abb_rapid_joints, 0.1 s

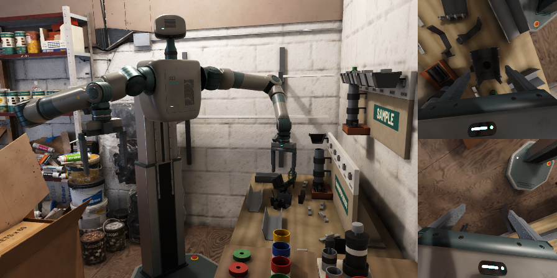R joints -30 73 36 132 82 -103 32, 339 -510 342, 0 0 -100, 0 100 0, 128. L joints 67 81 -111 115 -116 53 -34, 368 497 113, 0 0 -100, -98 -22 0, 104. Torso joints 860. Base. Camera 1427 -992 640, -73 65 -18, 67 74 -3
T_ROB_R: MoveAbsJ [-29.8,73.0,35.8,131.8,82.1,-103.3,31.6], vmax, fine, tool0;
T_ROB_R: g_MoveTo 128.0;
T_ROB_L: MoveAbsJ [67.2,80.5,-111.2,115.0,-115.7,53.4,-33.6], vmax, fine, tool0;
T_ROB_L: g_MoveTo 104.2;
Set_torso [859.6];
Set_base [0.0,0.0,0.0];

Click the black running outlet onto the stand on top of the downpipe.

T_ROB_R: MoveAbsJ [-29.9,72.9,35.9,131.8,82.1,-103.3,31.5], vmax, fine, tool0;
T_ROB_L: MoveAbsJ [67.0,80.4,-111.2,114.7,-115.6,53.0,-33.1], vmax, fine, tool0;
Set_base [-0.1,-0.1,0.0];
